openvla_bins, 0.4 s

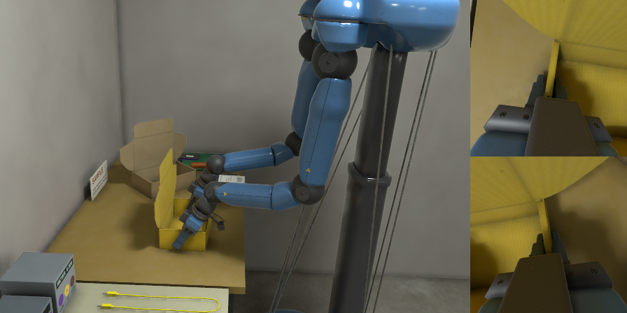R -181 209 1639, -49 80 35, 5 -38 92, 18. L -193 292 1419, -57 78 25, 6 -26 96, 22. Base. Camera 798, 4 -94 -34

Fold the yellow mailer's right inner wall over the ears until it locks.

127 125 124 122 126 128 1 127 119 127 128 131 123 60 128 128 128
